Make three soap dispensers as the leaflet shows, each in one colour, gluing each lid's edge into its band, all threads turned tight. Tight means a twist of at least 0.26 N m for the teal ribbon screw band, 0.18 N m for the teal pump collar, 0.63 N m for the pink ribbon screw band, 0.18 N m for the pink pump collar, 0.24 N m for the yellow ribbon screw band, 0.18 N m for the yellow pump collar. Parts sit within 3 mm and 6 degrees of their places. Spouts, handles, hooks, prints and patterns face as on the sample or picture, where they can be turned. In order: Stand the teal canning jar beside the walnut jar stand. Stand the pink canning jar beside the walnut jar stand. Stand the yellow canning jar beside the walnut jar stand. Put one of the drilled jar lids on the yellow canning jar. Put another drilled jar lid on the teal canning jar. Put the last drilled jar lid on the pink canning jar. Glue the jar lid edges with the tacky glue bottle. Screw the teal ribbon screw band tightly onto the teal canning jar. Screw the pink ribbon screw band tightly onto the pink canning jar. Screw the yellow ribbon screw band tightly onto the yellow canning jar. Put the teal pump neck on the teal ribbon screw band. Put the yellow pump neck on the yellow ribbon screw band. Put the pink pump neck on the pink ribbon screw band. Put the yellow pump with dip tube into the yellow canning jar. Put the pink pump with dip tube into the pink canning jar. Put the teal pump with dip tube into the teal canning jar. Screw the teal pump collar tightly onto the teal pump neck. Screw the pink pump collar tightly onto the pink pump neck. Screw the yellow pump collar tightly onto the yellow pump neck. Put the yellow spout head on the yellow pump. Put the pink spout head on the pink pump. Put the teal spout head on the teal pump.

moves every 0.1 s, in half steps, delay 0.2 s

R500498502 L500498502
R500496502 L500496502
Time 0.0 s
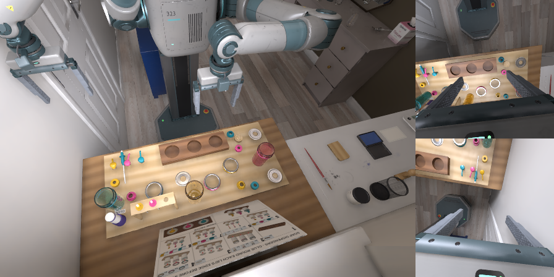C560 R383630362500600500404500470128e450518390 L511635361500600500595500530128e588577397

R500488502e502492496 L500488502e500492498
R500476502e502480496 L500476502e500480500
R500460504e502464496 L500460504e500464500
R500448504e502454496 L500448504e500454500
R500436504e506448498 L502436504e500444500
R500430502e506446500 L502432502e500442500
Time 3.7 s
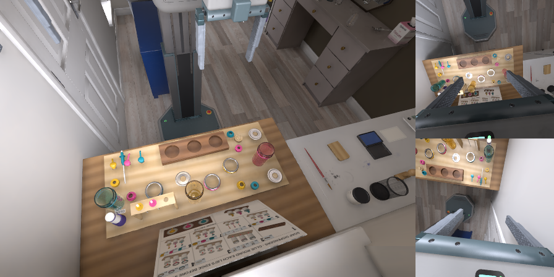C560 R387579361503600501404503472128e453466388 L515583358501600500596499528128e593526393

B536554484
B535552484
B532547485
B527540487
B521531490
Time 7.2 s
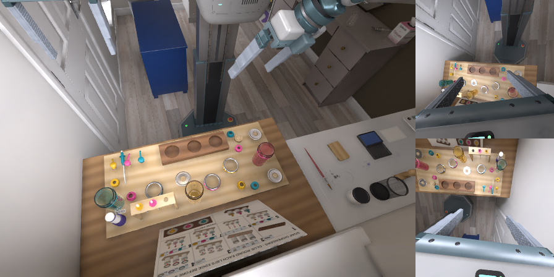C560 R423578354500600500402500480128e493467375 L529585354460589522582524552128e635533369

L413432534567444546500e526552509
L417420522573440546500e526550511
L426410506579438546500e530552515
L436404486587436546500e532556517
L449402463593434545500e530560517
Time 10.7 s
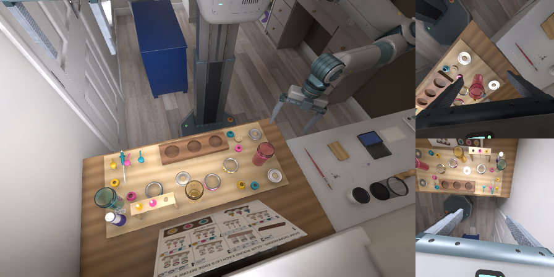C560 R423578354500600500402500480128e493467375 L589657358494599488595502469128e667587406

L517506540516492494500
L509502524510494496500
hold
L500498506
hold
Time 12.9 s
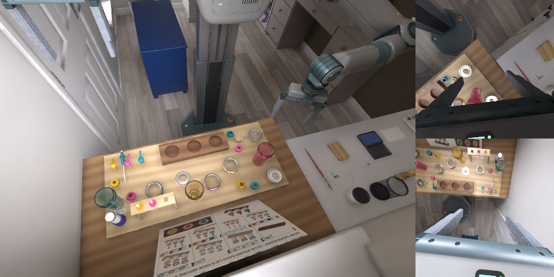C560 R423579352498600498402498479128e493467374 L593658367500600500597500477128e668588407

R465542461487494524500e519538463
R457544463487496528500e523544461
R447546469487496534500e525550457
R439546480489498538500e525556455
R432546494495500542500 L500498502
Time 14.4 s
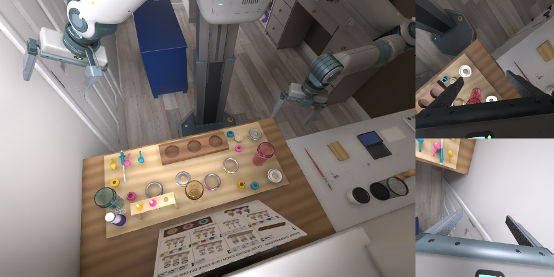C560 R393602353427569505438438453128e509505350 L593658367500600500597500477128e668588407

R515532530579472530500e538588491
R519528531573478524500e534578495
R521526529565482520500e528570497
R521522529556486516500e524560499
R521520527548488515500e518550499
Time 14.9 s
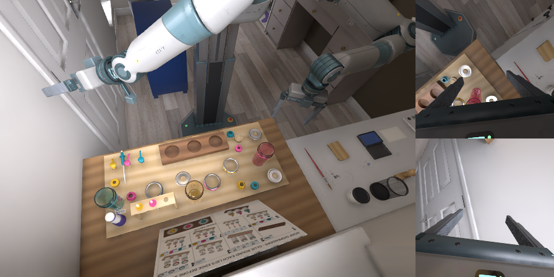C560 R395609357411543517466466412128e519525348 L593659367500600500597500477128e668588407

R517516524538492511500e512540500
R513510518528496507500e506528500
R506506512518498503500e504516500
Re502506500
hold
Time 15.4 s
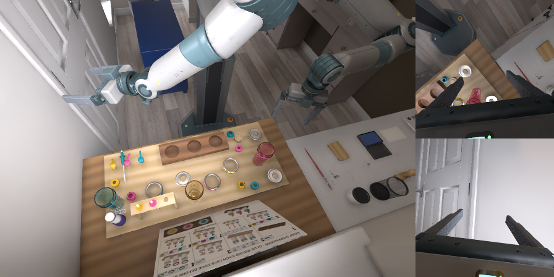C560 R400613362406527522476494403128e523535348 L593659367500600500597500477128e668588407

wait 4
R494500504
hold
hold
hold
R496498502502498500500
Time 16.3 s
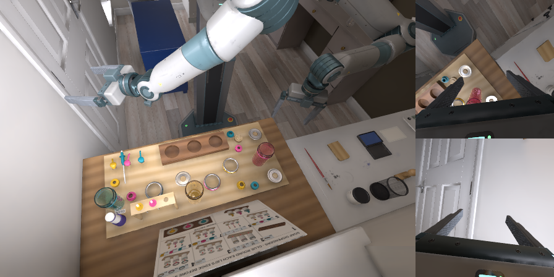C560 R400613362406526523476497403128e524537348 L593659367500600500597500477128e668588407

R494496494506494502500
R492490484512488502500e500500500
R485482464522480503500e498498498
R480476447532470503500e496498498
R476474423542458505500e494500496
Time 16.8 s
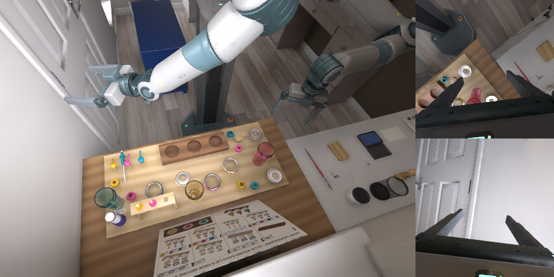C560 R399612361405524520480501402128e525538349 L593659367500600500597500477128e668588407

R475474405548450505500e498504498
R479480389552444505500e494506496
R485486380554442504500e498512498
R491492378552442505500e496508496
R497498380550444505500e492506494
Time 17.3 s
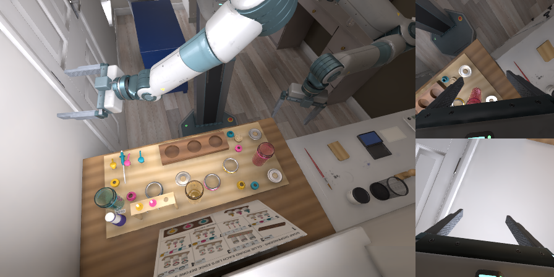C560 R395607344402519497509531405128e524537348 L593658367500600500597500477128e668588407

R503506380548444503500e484496490
R509510380548442503500e474488487
R517516377548438505500e468480483
R525520379548436505500e455470479
R533526379546436505500e453468479
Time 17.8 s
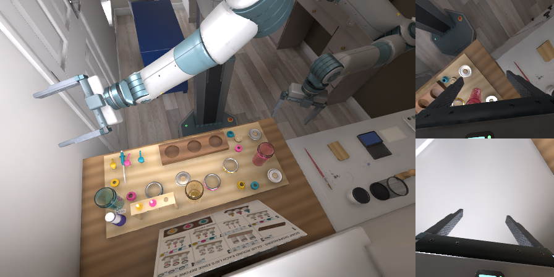C560 R396608319408522467540561432128e522537347 L593659367500600500597500477128e668588407

R537528383546434505500
R543532389546434505500
R547532397546432507500
R551534407544432507500e443468482
R552534415544432509500e439466482
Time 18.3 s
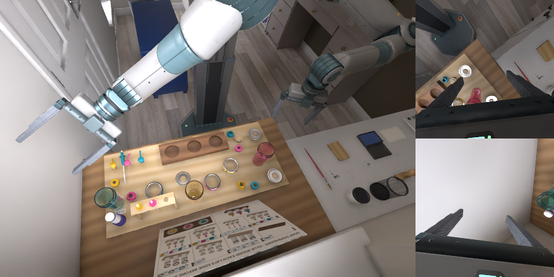C560 R403613295428535440557579477128e513532343 L593659367500600500597500477128e668588407

R552532425542434509500e438466484
R548532433540434511500e436468484
R546530441540434511500e438476486
R541528449538434513500e454492487
R535528459540434513500e458502487
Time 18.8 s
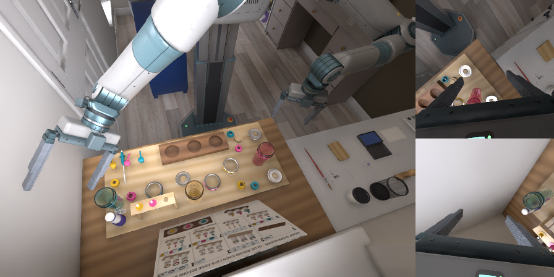C560 R413620278456552426551582527128e502525340 L593659367500600500597500477128e668588407

R527526465540432515500e470518487
R515522474540432517500e458514485
R505522480540434517500
R494516486536440517500
R486512492532446515500
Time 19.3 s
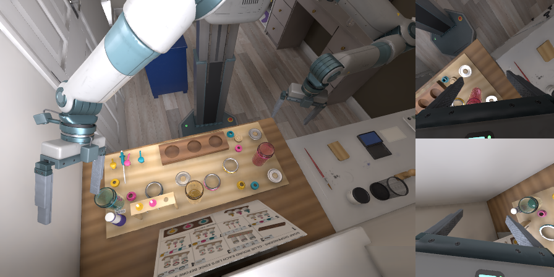C560 R419625270484569429520572566128e494525337 L593659367500600500597500477128e668588407

R482508499524458513500
R484504500518472509500
R490502502510484506500
R496498502
hold
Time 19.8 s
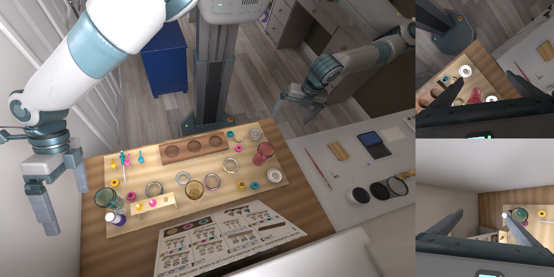C560 R417628268498581441490558581128e484525335 L593658367500600500597500477128e668588407

hold
hold
hold
hold
R502496502
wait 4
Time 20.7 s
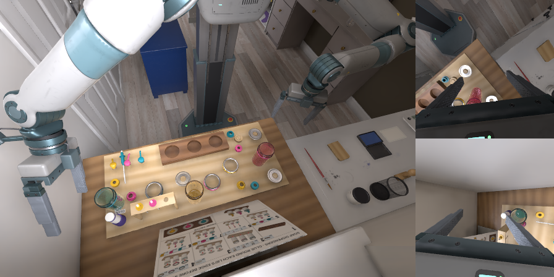C560 R417628268498582442488557581128e483525335 L593658367500600500597500477128e668588407

Re514522498
Re534554495
Re552586495
Re560614496
Re556622500
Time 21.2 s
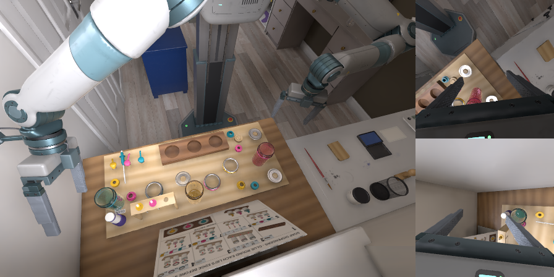C560 R417628268498582442489557581128e485528335 L593658367500600500597500477128e668588407

Re546630505 Le500504500
Re538630509
Re528632513
Re514630516
Re505632520
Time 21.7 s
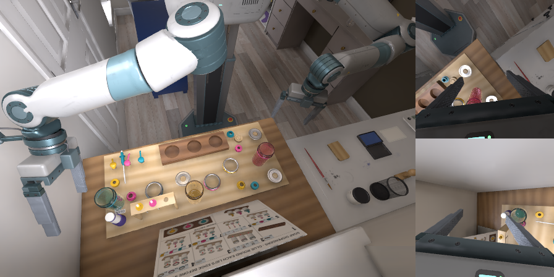C560 R417627268498582443489557582128e495550335 L593658367500600500597500477128e668588407

Re497630524
Re487628526
Re477626531
Re467622533
Re459616535
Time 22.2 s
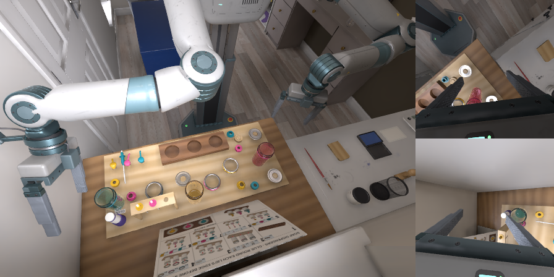C560 R417628268498582443489557582128e497576338 L593659367500600500597500477128e668588408

Re451610537
Re441606540
Re433600542
Re427594544
Re419586544
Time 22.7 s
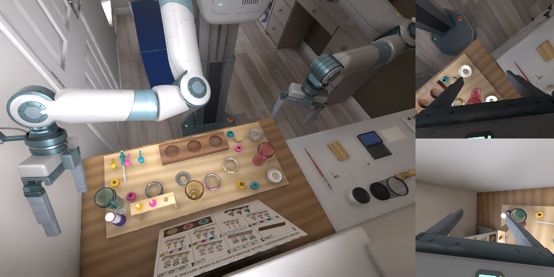C560 R417627268497582443489557582128e489599345 L593658367500600500597500477128e668588408

Re413580546
Re407572547
Re403564547
Re397554547
Re393544547
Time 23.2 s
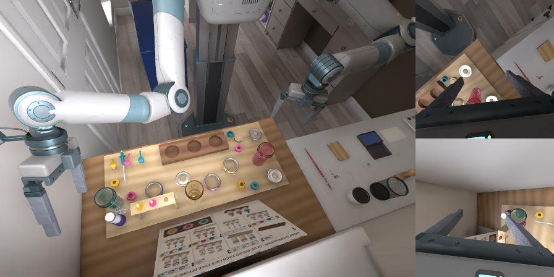C560 R417628268497582443488557582128e473616354 L593659367500600500597500477128e668588408

Re411532539
R500498502
hold
hold
hold
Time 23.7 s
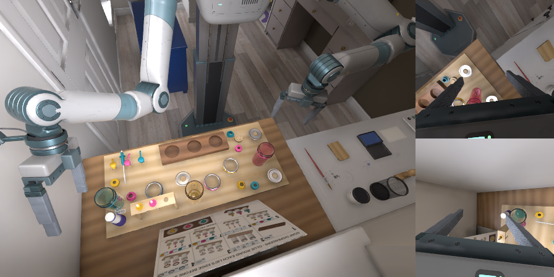C560 R417628268498582443489557582128e455625363 L593658367500600500597500477128e668588408

hold
hold
hold
R502494500498498502500
R508486494498492504500
R514474484496484510500e482490495
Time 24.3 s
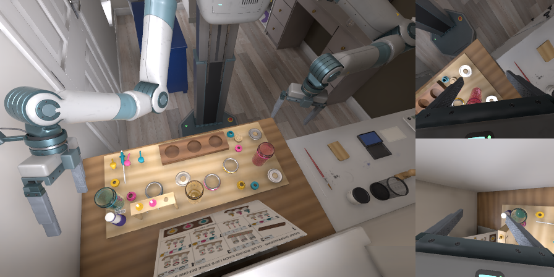C560 R417628268498582442488557581128e454625363 L593658367500600500597500477128e668588408

R521462475494474514500e472484491
R529452467493466520500e464480489
R537444463493458524500e460476485
R547440461493450530500e454470483
R555438460493444534500e446464484
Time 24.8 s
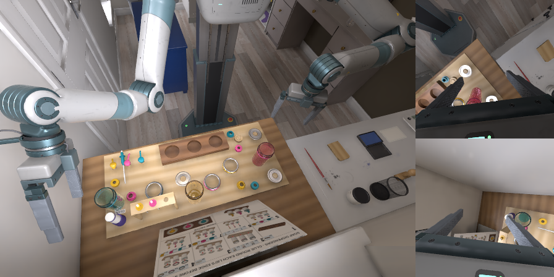C560 R420622263500580440472558577128e450623362 L593658367500600500597500477128e668588408

R563442464495438538500e440460484
R567450468497432540500e436456484
R569462476499426544500e432454486
R566474484501424546500e428450488
R562490496505422546500e424446492
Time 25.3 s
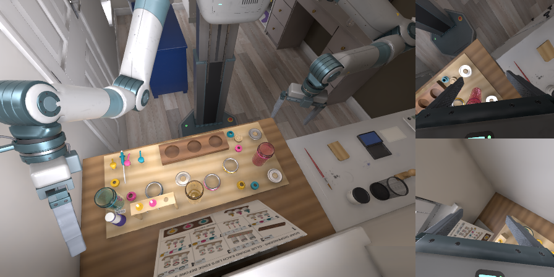C560 R432611255504579438431547555128e439617359 L593659367500600500597500477128e668588408

R552510509511422546500e422444494
R541528521515422546500e420442498
R527544531519424543500e420440502
R511558542523426541500e422440506
R493566552527430537500e424440510
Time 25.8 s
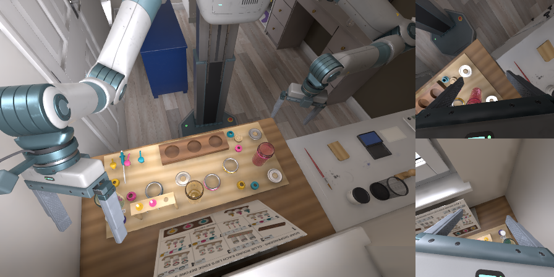C560 R443612255509584447402517511128e424606358 L593659367500600500597500477128e668588408

R478576563529436533500e426442514
R464578569531440529500e430444518
R452578575533446525500e437446520
R442574578533452519500e443450520
R436568580532460515500e447454520
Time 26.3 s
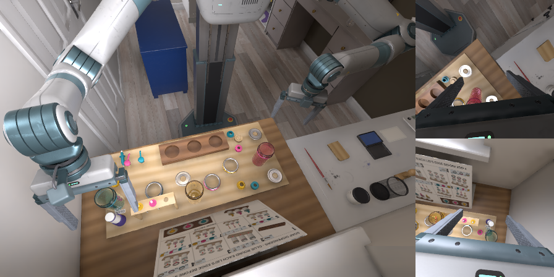C560 R441626265506594468406494466128e408595360 L593658367500600500597500477128e668588408

R434564578530466513500e453458519
R438554574528472509500e459462519
R442544568524476507500e466468517
R450536559522482505500e474474515
R457528551518486503500e480480511
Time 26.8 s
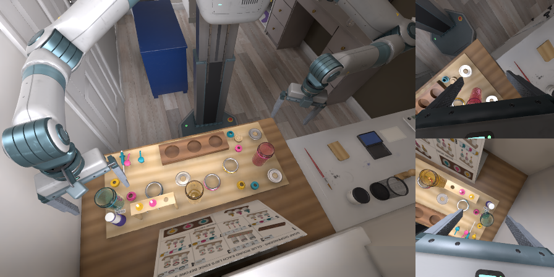C560 R428640280502599489419495441128e397586365 L593658367500600500597500477128e668588408

R469520539512490502500e486486506
R479512527508494502500
hold
hold
hold
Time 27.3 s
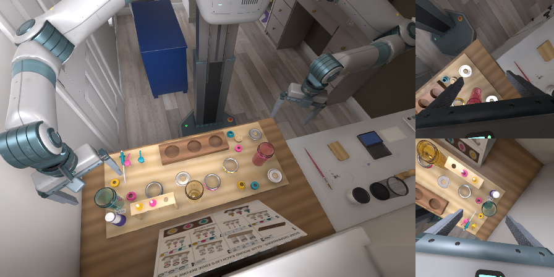C560 R421645288500600499425500434128e391581369 L593658367500600500597500477128e668588408

hold
hold
hold
R504496504
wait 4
R498504500500500500460
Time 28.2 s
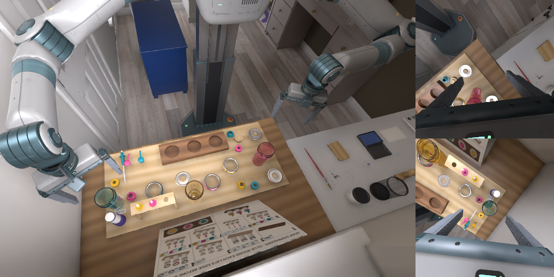C560 R421645289500600500425500434128e391581369 L593658367500600500597500477128e668588407

R494516498500502500460
R488538494500506500463
R484556490500508500500
R482570487500510500500
R480572487500510500500
R484560490498508500500
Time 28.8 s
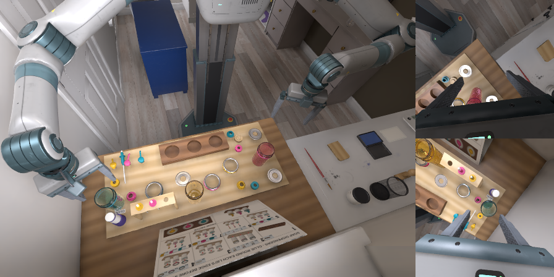C560 R419650288500600500423500436086e392583369 L593658367500600500597500477128e668588407

R486542494498506500500
R494522498498504500500
hold
hold
hold
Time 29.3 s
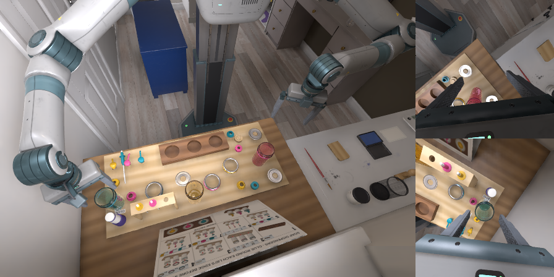C560 R416661285500600500420500440086e395587368 L593658367500600500597500477128e668588408

hold
R502510502
R502528502
R504558504
R504582504
R504590504
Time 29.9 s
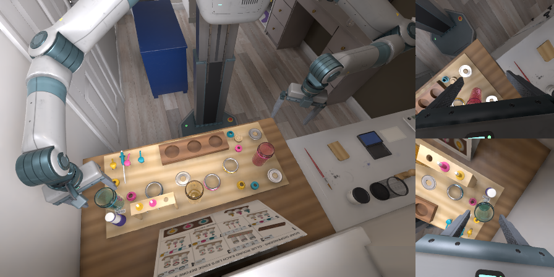C560 R416664285500600500420500440086e395588368 L593658367500600500597500477128e668588408

R502586504
R500566502
R502546504
R500524502
R500510504
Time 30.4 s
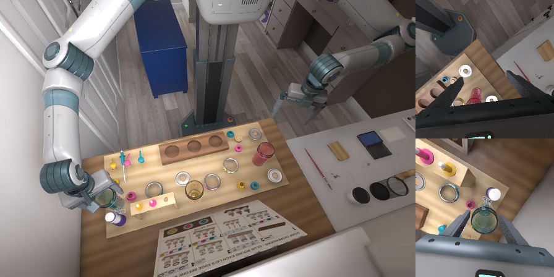C560 R416680285500600501420501440086e400595367 L593658367500600500597500477128e668588408

hold
hold
hold
R502496502500500500460
R502496502500500500460
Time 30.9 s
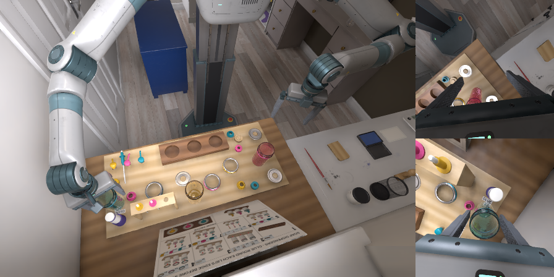C560 R416684285500600500420500441086e401597368 L593658367500600500597500477128e668588408

R502496502500500500460
R502496502500500500490
R502496502500500500490
R502496502500500500490
R502494502
R502482502
R506466506498498500500
R520440517498490500500
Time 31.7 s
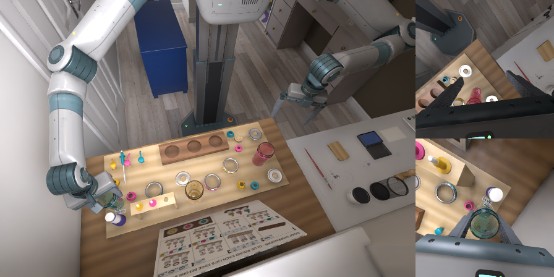C560 R416684285500600500420500441066e401597367 L593658367500600500597500477128e668588407

R541422533500480500500e466468513
R567418552500466500500
R592426567502454500500
R610446581502448500500
R619466589502446500500
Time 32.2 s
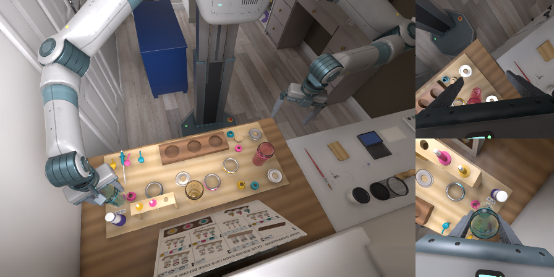C560 R421673289500600499425499434066e396593370 L593658367500600500597500477128e668588408

R625484593502446498500
R625492593502446498500
R625496593502446498500
R625498593502446500500
R627498593500446500500
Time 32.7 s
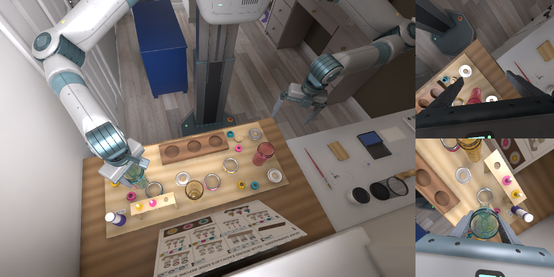C560 R444667305500600499454499411066e393592373 L593658367500600500597500477128e668588407

R627498592502446500500
R625498593502446498500
R625496593502446498500
R623496591500446498500
R623496591500446500500
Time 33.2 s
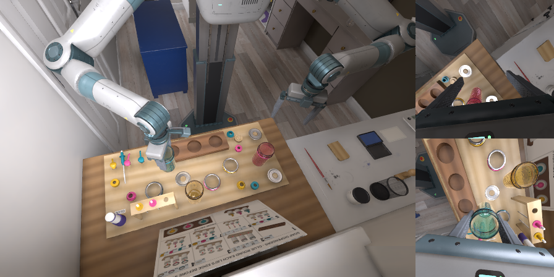C560 R468667323499600500489500401066e398598371 L593658367500600500597500477128e668588407

R625496591500446500500
R625498591500446500500e589534459
R625502591502446500500
R621508589502446500500
R610514583502450500500
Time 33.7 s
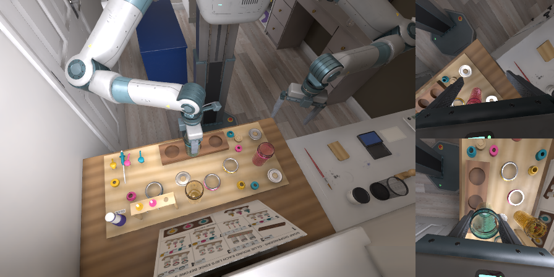C560 R493667340500600500527500404066e412605364 L593658367500600500597500477128e668588407

R596522573500456498500
R568528554500470498500
R541530535500480498500 L498498502
R516522516
hold
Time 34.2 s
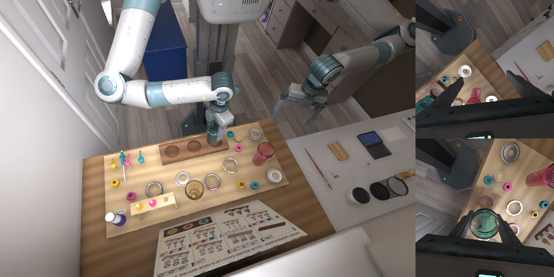C560 R515670355500600500556500417066e430612359 L593659367500600500597500477128e668588407

R500502502
hold
hold
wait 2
R498498500
hold
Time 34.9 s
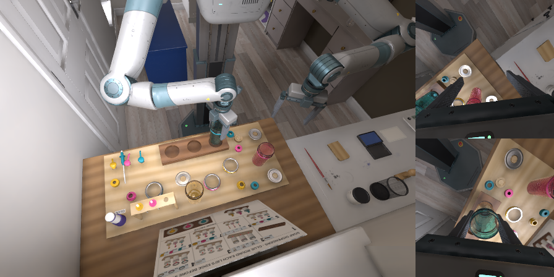C560 R517673357500600500560500420066e432614360 L593659367500600500597500477128e668588408

R496498500
hold
R498498502
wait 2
R500502502
R500506502
R500514502
R500522502
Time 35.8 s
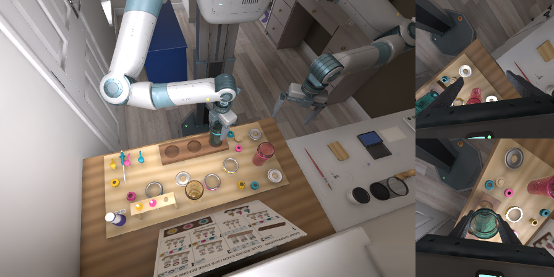C560 R517674357500600500560500420066e432614360 L593659367500600500597500477128e668588408

R498528502
R498532504
R498530502
R498526502
R500516502
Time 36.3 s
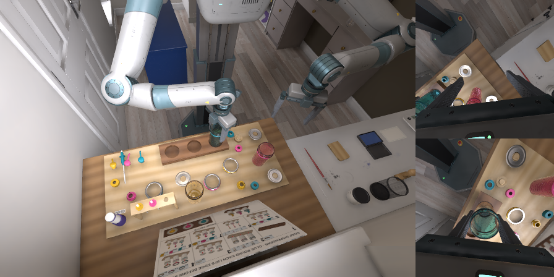C560 R517678357500600500560500420066e432616361 L593659367500600500597500477128e668588407

R500508502
hold
hold
R500504502500500500520
hold
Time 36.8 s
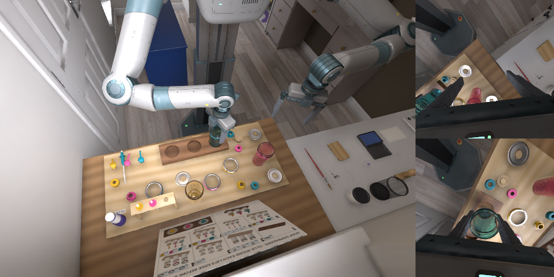C560 R517682357500600500560500420066e432617362 L593658367500600500597500477128e668588407

hold
R498498502
R498490502
R498476502
R498450500
